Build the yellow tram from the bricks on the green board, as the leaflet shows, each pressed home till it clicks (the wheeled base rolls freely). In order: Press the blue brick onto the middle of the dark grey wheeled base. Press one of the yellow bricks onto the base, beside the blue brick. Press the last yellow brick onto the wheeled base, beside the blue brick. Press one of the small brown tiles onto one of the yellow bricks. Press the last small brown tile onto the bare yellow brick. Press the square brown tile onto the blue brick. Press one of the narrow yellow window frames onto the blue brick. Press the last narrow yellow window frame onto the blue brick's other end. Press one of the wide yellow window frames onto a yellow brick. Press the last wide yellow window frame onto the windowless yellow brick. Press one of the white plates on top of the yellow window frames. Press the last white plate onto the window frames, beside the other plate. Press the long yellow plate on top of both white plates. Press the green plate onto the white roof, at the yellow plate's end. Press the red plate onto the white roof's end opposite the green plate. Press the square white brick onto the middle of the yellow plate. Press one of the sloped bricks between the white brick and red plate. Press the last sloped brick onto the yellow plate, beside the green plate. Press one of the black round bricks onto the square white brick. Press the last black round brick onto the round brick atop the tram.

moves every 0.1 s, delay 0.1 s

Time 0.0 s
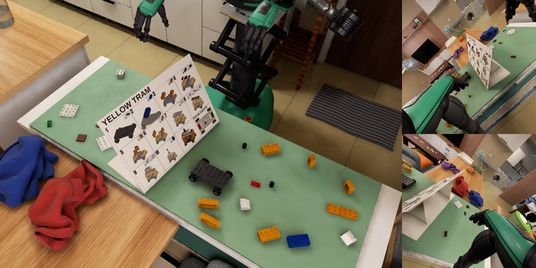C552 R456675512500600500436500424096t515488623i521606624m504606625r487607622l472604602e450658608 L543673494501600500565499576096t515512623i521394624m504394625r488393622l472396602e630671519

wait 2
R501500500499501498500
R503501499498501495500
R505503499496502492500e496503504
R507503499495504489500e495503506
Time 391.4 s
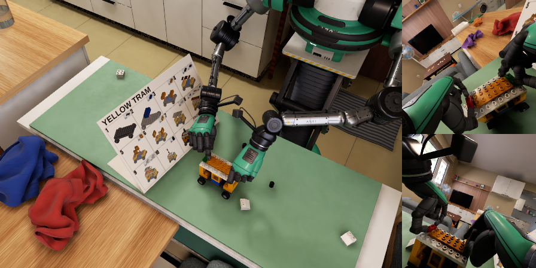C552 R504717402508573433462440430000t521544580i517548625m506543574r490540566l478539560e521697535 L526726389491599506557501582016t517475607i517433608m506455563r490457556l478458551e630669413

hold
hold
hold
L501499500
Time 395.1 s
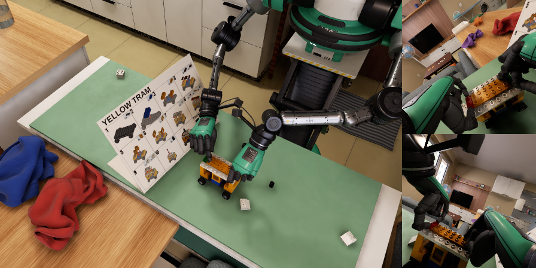C552 R504720402508573433462440430000t521544580i517548625m506543574r490540566l478539560e522697535 L526726390491599506556501583016t517475607i517433608m506455563r490457556l478458551e630670413

hold
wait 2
R500501499 L501499500
R499502499 Lt501493497i501508497
Lt500498499i500503499
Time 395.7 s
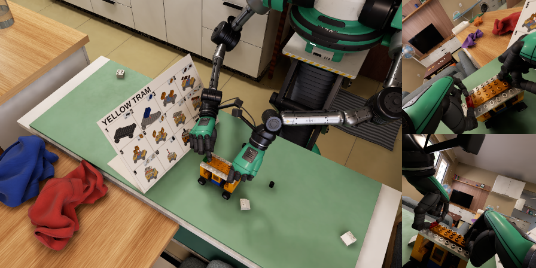C552 R504721402508573432462440430000t521544580i517547624m506543574r490540566l478539560e522697535 L526726390491599505556501583016t517475607i517433608m506455563r490457556l478458551e630670413

Lt500501500i500499500
Lt499502500
Lt499503500i500498500
Li500496500m500501502r500501502l500501501
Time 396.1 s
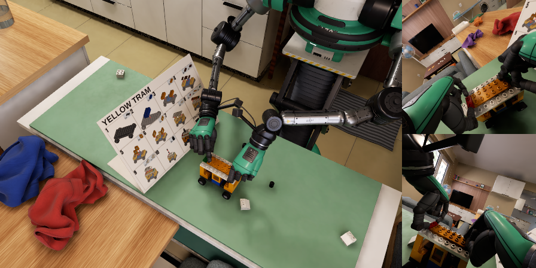C552 R504721402508573432462439430000t521544580i517547624m506543574r490540566l478539560e522697535 L526726390491599505556501583018t516476607i517432608m506455563r490457556l478458551e630670413

Lt500501500m500501505r500502504l500502504
Lm500500506r500503505l500501503
Ri500501500 L500499500m500500506r500501506l501501505
L500494500m500500506
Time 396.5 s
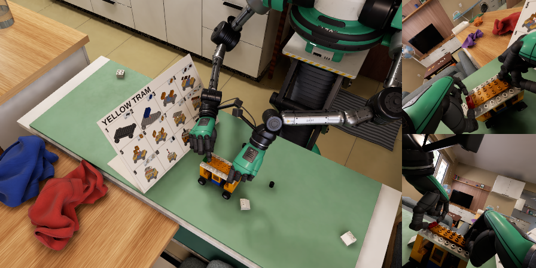C552 R504721402508573432462439430000t521544580i517547624m506543574r490540566l478539560e522697535 L526726390491599505556501583021t516478607i517429608m506456568r490459560l478460554e630670413

L500490500t501497499i500503499m500501505r500500505l501501505
Ri500502501 L500493500499500499500t501494500i500505500
Ri500501500 L500498500499500498500t501495500i500505500
Ri499503501 L499500501499500497500i500505500
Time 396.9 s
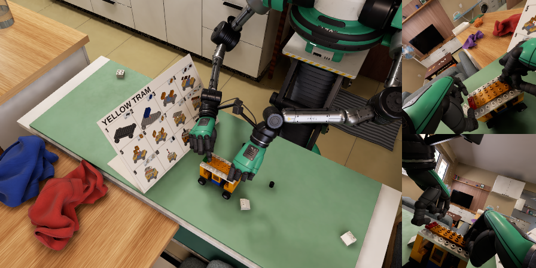C552 R504721402508573432463439430000t521544580i518547624m506543574r490540566l478539560e522697535 L526723390492600505556501583015t517474607i517432608m506456574r490460566l479461559e630669412

Ri499502500 L500500500498500497500i500505500
Ri499503501 L500500500498500497500t500499500i501505500
L500499500498500498500t500498500i501505500
L500499500499500498500t500497500i501505500
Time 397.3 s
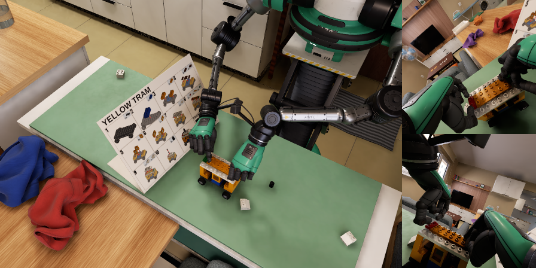C552 R504721402508573432462439430000t521544580i517548625m506543574r490540566l478539560e522697535 L526723390496600502556501583010t517472607i518438608m506457574r490460566l479461559e628668413

L500500500499500497500t500496500i500505500
Ri500501500 L500500500498500497500t500496499i500505500
L500501500498500498500t500496500i500505500
L500503500t500497500i501505500
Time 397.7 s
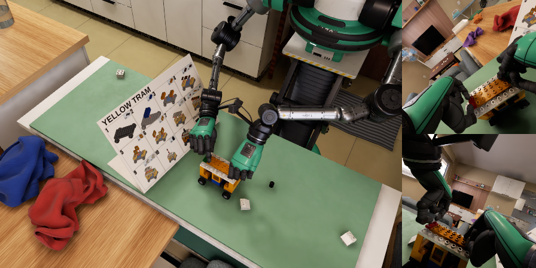C552 R504721402508573432462440430000t521544580i517549625m506543574r490540566l478539560e522697535 L526723390499600500556501583002t517467607i518443608m506457574r490460566l479461559e627667413

Ri500498499 L500506500500500499500t500497500i501505500
Ri500499499 L500507501t500497499
Ri500499500 L499507501t500496499
Ri500499500 L500509500t500497500
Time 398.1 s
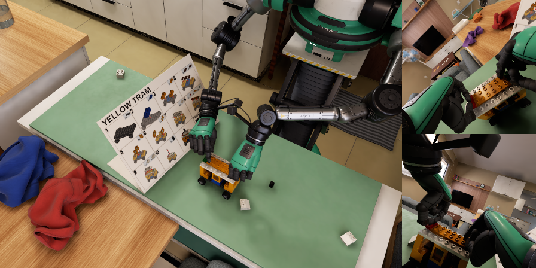C552 R504721402508573433462440430000t521544580i517549624m506543574r490540566l478539560e522697535 L526724390500600499556500583000t517463606i520449608m506457574r490460566l479461559e626668414

L500509500t500497500
Ri500498499 L501511500t500496501
L501513499
Ri500496499
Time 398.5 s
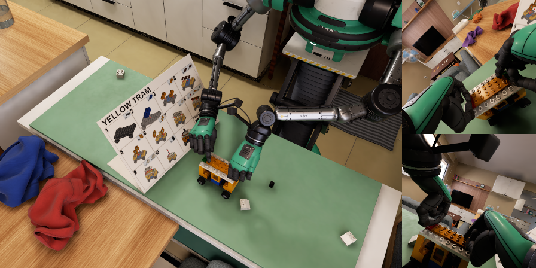C552 R504721403508573432463439430000t521544580i517549625m506543574r490540566l478539560e522697535 L526725391499600499557501582000t517461605i520450606m506457574r490460566l479461559e626668415

Ri500498499 Lt500497501
Ri500497499 L502510498
Ri500498499 L502508498
Ri500501500 Lt501500500i500500501
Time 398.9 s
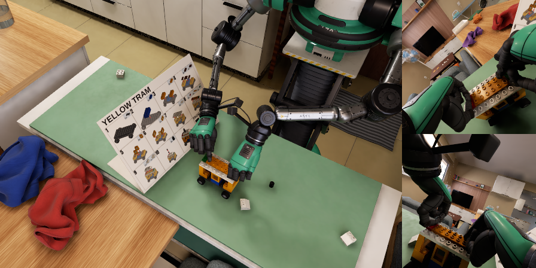C552 R505720403508573432463439430000t521544580i517547624m506543574r490540566l478539560e522697535 L526725391499600499557501582000t517460606i520449607m506456574r490460566l479461559e626669414

Ri500501500 Lt501497498i500504498m500500498r500500498l500500499
Lt502493496i501507496m500500497r500500497l500500497
Lt502491496i501507496m500500497
Lm500500497r500500497
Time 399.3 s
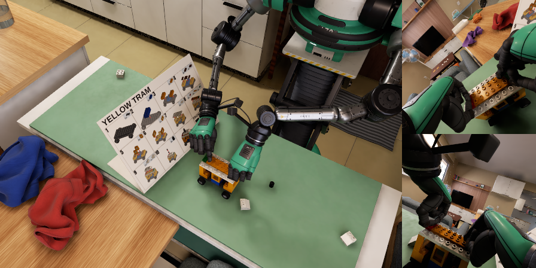C552 R504720402508573432463439430000t521544580i518546624m506543574r490540566l478539560e522697535 L526725390500600499557501582000t517460605i520450606m507456572r490460564l479461558e626669414

Lm500500497r500500497l501499498
R500502499i499502501 L501507500i500507497m500500497l501499498
Lm500500497r500500497l501499498
L501505500t501493497i500506497r500500498
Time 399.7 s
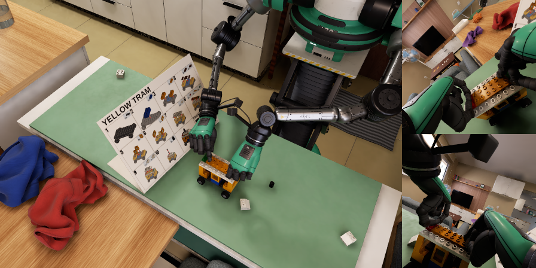C552 R504720402508573432463439430000t521544580i517547624m506543574r490540566l478539560e522697535 L526725390500600499557501582000t517460605i520450606m507456568r490460561l479460555e626669414

L501500499t501497499i500502499m500500502r500500501l501500501
L501496499t501501501i500496501m500500502r500500504l500501503
Ri499501500 L500491499t501503501i499494501m500502505l500502503
R499500500i499502501 L502487499i499495501m500501504l500501503
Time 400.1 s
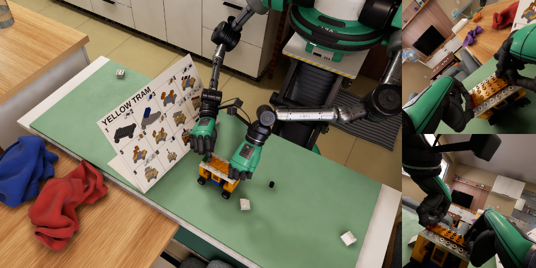C552 R504721402508573432462440430000t521544580i517547624m506543574r490540566l478539560e522697535 L526724390500600499556500583000t517460606i519447607m507456569r491460562l479461556e626668414

R500498500 L507484498r500500502l500500502e508492492
R500493500 L517483494m500499502r500500502
R500487499 L531484487500499500500l500500501
R500483499i500499500 L542485483r500500501l500500501
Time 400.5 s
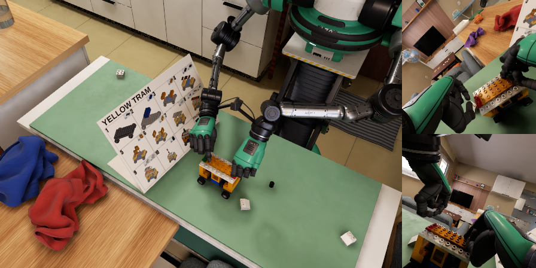C552 R504719402508574433462440430000t521544580i517549625m506543574r490540566l478539560e522697535 L531718388500600499556501583000t518462606i519443608m507457573r491460565l479461559e634666409

R501483500 L549487482501499500500m500499501
R501483501 L550488481501499500500e548493488
R500482501 L550490481500499500500e548491491
R500485500 L551491482500499500500e549491495
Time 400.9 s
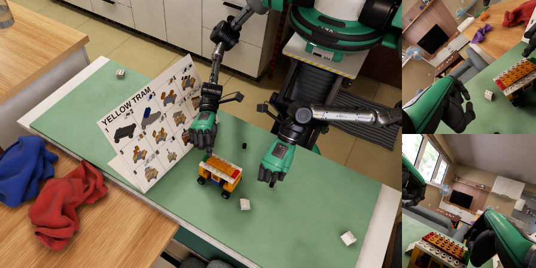C552 R505711402508574433463440430000t521544580i517547624m506543574r490540566l478539560e521696535 L552712380500600499555501584000t518463606i518443608m507456574r491460566l479461559e655663404

R500493500 L552495485
L548501493501499499500
L538513506
L526519514500499500500
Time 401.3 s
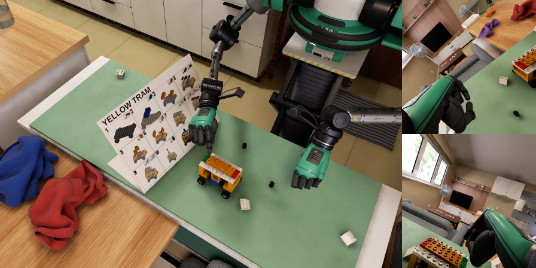C552 R505709402508573433463440430000t521544580i517547624m506543574r490540566l478539560e520696535 L573711376500600500553500585000t518463606i518443608m507456574r491460566l479461559e674662405

R499500500 L513518515500499500500
L505512511
L501506505
hold
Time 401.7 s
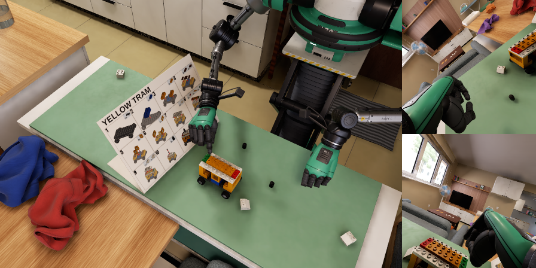C552 R504709402508573433462440430000t521544580i517547624m506543574r490540566l478539560e520696535 L579718381500600500553500585000t518463606i518443608m507456574r491460566l479461559e678663407

hold
hold
Rt500501501i499503501
Rt499499516i498516504
Rt497484537i497536504
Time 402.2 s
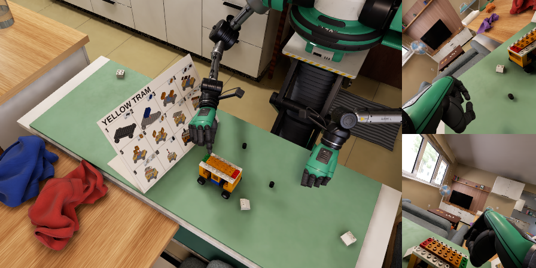C552 R504709402508573433463440430000t521544581i517549625m506543574r490540566l478539560e520696535 L579718382500600500553500585000t518463606i518443608m507456574r491460566l479461559e678663407

Rt495455542i498545501l501500500
Rt496450528i500543496
Rt498459507i501528495l501500500
Rt499480497
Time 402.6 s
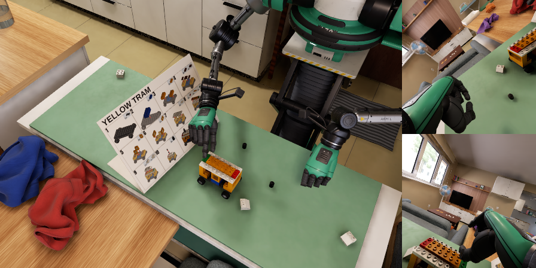C552 R504709402508573433462440430055t516501626i515598626m506543574r490540566l478539560e520696535 L579718381500600500553500585000t518463606i518443608m507456574r491460566l479461559e678663407

hold
hold
R498491503500501500500t500507501i500495501
R495482508501502500500t500514501i500489501
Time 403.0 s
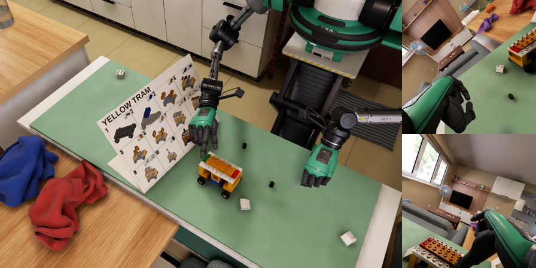C552 R504708402508574433462440430071t515488623i515605624m506543574r490540566l478539560e520696536 L578718381500600500553500585000t518463606i518443608m507456574r491460566l479461559e678663407

R488476518503505500500t500516501i500488501
R481473527504507501500t500512500i500487500
R477472533505509501500t500512500i500487500
R475472535506510500500t500513500i500487500
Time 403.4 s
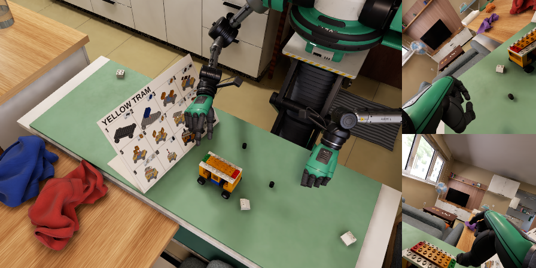C552 R498698411502576435457442430046t515506624i516589625m506543574r490540566l478539560e519694542 L578718381500600500553500585000t518463606i518443608m507456574r491460566l479461559e678663407

R475472536506510499500t500507500i500489500
R475473536506509499500t500504500i500495500
R474473536506509500500t500502500i500496500
R474473536505510500500
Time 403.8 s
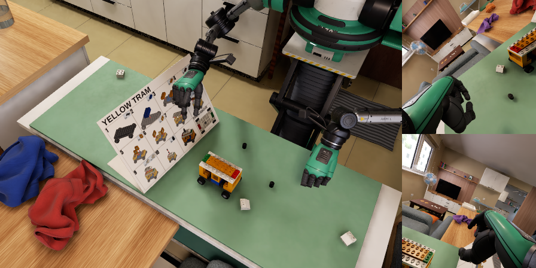C552 R486686427494582442447449433030t515515624i516578625m506543574r490540566l478539560e515688552 L578718381500600500553500585000t518463606i518443608m507456574r491460566l479461559e678663407

R474473536505510499500t500499500
R474473536506510498500t500506499i500493499m500500499r500500499l501500499
R474472536506510498500t500501500i500499500m500501500r500501500l501500500
R473473536506510499500t500508499i500493499m500500499r500500499l500500499
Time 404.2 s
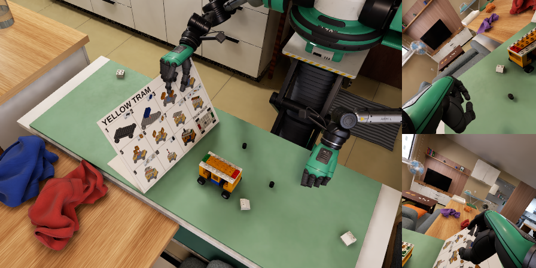C552 R475675443487586450436455438025t515518624i516573625m506543574r490540566l479539559e512681558 L579718382500600500553500585000t518463606i518443608m507456574r491460566l479461559e678663407

R473473536506509499500t500499501i500504501m500500501r500500501l500500501
R473474536506509498500t500499500
R472480538505510497500
R471487539505510498500i499501500
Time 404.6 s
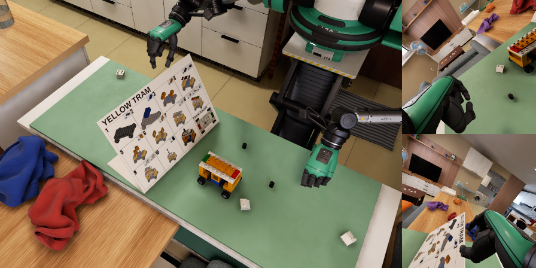C552 R463664459483590460427461444026t515519624i516575626m506543575r490540566l479539560e510676562 L579718381500600500553500585000t518463606i518443608m507456574r491460566l479461559e678663407

R471500540505510498500
R472513539505510497500
R473524536505510497500
R475531532506510497500
